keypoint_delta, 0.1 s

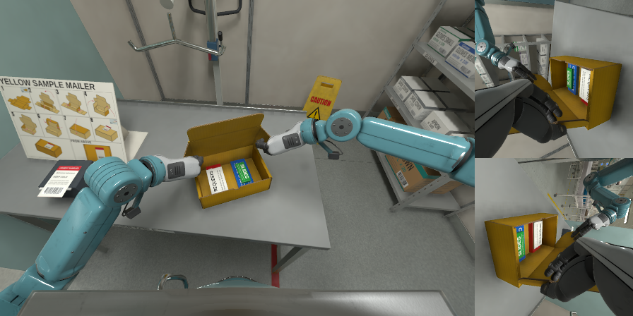R 90 428 394, -31 65 70, -88 7 -46, 12, tips 14 28 125, 21 54 126, 4 55 125. L -141 429 318, -16 65 74, -99 -8 -14, 12, tips 14 -29 125, 21 -58 125, 4 -55 125. Base. Head 0 52. Camera 1452, 0 79 61, 100 0 0

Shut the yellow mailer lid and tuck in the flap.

R492502494493500495514498508t501504499i500496500m500497500 L510502500509500500485497498t501497499i500505500m500503500 B500500500
